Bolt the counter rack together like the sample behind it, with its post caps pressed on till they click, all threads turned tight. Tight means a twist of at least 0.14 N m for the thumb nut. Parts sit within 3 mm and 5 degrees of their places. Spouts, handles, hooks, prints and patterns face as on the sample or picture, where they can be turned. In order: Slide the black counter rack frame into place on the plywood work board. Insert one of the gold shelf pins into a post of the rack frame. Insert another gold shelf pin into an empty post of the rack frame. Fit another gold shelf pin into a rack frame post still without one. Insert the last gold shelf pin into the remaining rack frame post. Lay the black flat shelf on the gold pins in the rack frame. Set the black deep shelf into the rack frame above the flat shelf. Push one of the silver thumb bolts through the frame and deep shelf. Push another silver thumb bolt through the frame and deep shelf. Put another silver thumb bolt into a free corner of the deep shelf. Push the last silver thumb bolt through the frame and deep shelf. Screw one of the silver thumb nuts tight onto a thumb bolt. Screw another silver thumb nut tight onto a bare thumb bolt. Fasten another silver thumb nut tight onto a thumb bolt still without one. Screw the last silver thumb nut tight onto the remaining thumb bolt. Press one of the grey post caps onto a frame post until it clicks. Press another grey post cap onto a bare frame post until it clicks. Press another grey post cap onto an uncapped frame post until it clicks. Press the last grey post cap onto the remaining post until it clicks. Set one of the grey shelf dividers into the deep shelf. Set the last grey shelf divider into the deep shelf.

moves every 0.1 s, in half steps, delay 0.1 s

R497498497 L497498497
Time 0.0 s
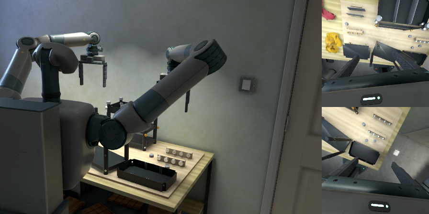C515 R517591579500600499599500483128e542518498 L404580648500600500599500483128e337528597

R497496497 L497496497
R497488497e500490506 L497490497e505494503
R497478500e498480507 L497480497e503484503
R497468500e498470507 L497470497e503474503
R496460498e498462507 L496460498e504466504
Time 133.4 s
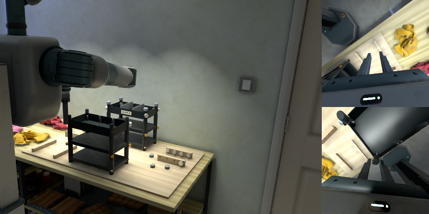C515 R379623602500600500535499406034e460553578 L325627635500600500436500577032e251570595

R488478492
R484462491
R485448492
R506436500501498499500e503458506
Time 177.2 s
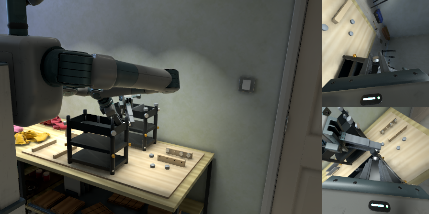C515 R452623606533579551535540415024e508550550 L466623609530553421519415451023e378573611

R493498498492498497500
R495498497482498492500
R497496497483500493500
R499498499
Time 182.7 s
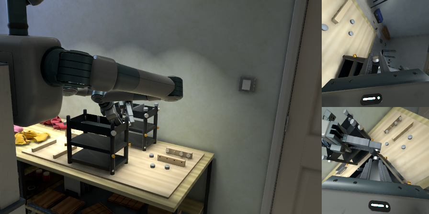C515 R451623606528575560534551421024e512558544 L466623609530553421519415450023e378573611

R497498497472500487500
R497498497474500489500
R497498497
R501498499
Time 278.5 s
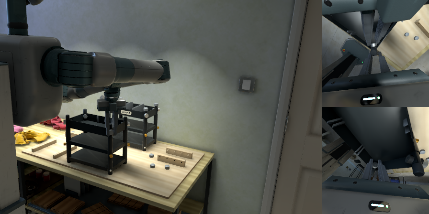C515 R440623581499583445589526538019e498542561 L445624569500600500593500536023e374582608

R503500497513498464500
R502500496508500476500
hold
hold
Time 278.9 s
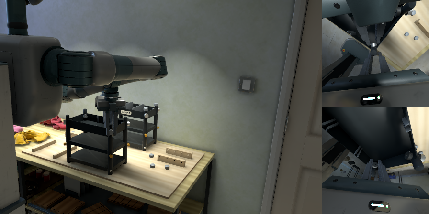C515 R440623581512586450591510540020e494538564 L445624569501600500593499536023e374582608

hold
L500500503507500483510e476492521
L503500503516498461507
L504502504525498435500
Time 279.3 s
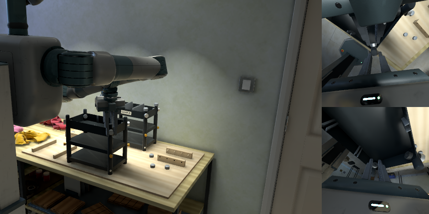C515 R440623581513586450591509539020e494538564 L445624570506600503593494536032e374581609

L506498500528500421500
L504494499527502422500
L503490497523502433500
L502492496517500456500e430550491
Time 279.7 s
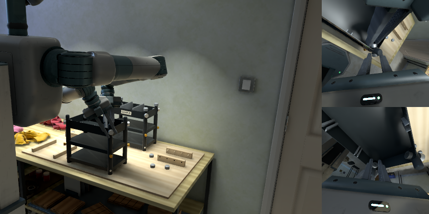C515 R440623581513586450591509539020e494538564 L446624570548586519580449531030e357588612

L500494497508500476470e459530491
hold
hold
hold
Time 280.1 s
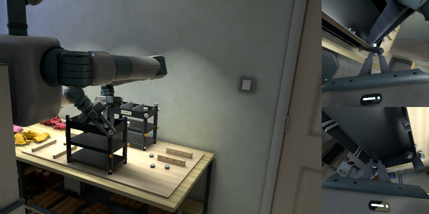C515 R440623581513586450592509539020e494538564 L446623570560577524571436528023e349595611

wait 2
R502500496507498478500
R504500496513498461500
R504500496513498461500
hold
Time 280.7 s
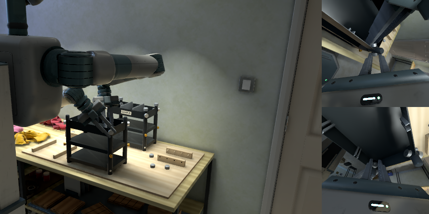C515 R440623581524586454591496540020e491536566 L446623570560576524571436528023e348595611

hold
R502500496502500496500
hold
hold
R503500495508500476500
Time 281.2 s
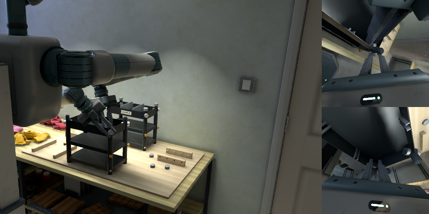C515 R441623581529585456591490540020e488534568 L446623570560576524571435528023e348595611

R504500496515500460500
R504498496513500461500
hold
hold
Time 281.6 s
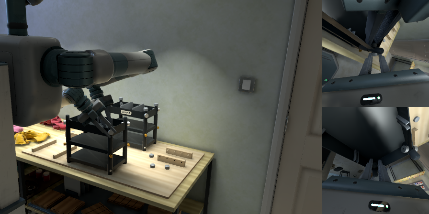C515 R441623581543582462588472539020e481532572 L446623570560576524571435528023e349595611

hold
R502498493499500499500
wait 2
R499498499501504499500
R496498501504506502510
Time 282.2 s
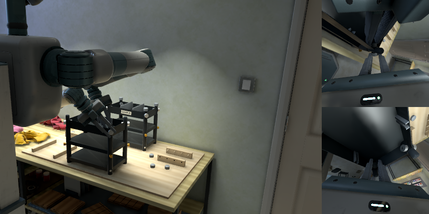C515 R441623581545581463587470538020e480532573 L446623570560576524571435528023e348595611

R494498503504506502504
R493498504503504506500
R494498500492502524500
R496500498483502544500
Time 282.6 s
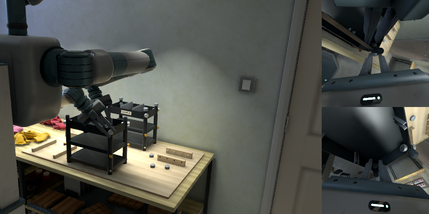C515 R440623582542583463589471536024e480532572 L446623570560576524571435528023e348595611

R497500497485502540500
R499500496
R497498494498500507500
R499498493 L500500500
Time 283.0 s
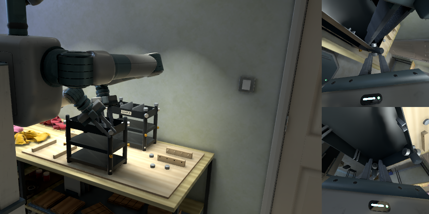C515 R440623582525586456593492536024e489535568 L446623570560576524571436528023e348595611

R500498492
R502498490500500500497
hold
hold
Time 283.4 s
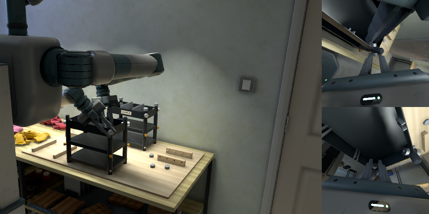C515 R440623582524587456593492536021e490535567 L446623570560576523571436528023e349595611

R499500490
R499500490499500499490
R500500492497500500490
R499500490497500500490
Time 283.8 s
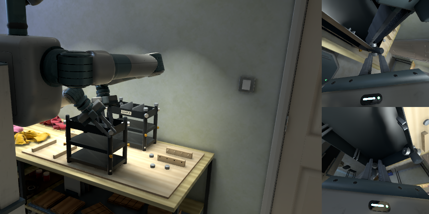C515 R440623582524587457593493537020e490535567 L446623570560577523571436528023e349595611

R500500492499500499490
R500500492499500499490
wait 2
R500500492505500479500
R502498493512502462500e446476535
R502498493512500462500
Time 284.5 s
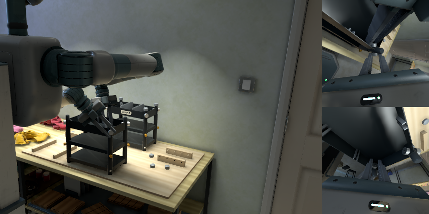C515 R441623582529586458592487536020e489535567 L446623570560577523571436528023e349595611

hold
hold
hold
hold
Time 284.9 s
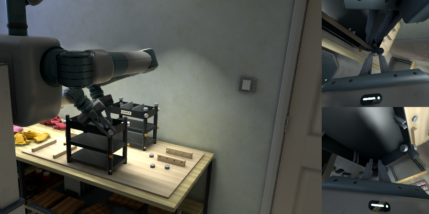C515 R441623582539584462590474536020e483532571 L446623570560576523571436528023e349595611

R499498496499502499500
R496498498499502499510
R496498501499502499504
R496498501499502501500
R497500500490502522500
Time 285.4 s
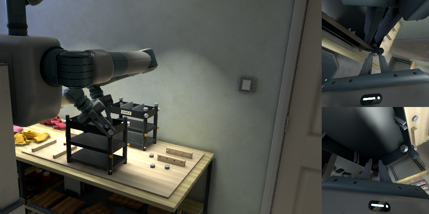C515 R440623582540584462590474535024e482532572 L446623570560576523571436528023e348595611

R496500498483500544500
R495500497478500563500
R496500496478500563500
R496498496485500546500
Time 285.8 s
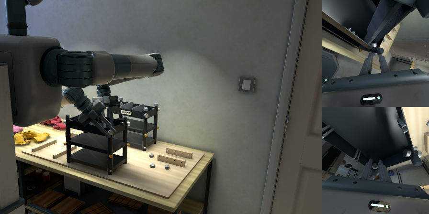C515 R440624582517586452593502536024e490536567 L446623570560577523571436528023e348595611

R497496494
R499496493
R499498490
R501498489
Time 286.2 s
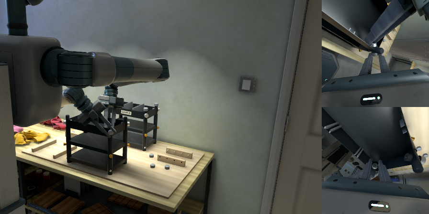C515 R440624582504585448592518536024e497540562 L447623570560577523571436528023e348595611

R502498487499500499497
hold
R501498489499500499479
hold
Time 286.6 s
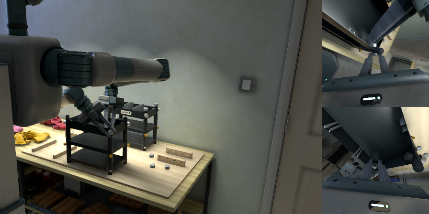C515 R440623581503586449592518535019e498540561 L446623570560577523571436528023e349595611

hold
hold
R500498492505500479500
R502498493511500461500
R502498493511500461500
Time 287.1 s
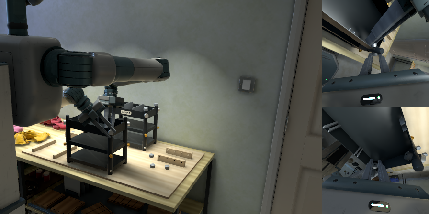C515 R440624581507586450592513536019e497540562 L446623570560577523571436528023e349595611

hold
hold
R499496493500500494500
hold
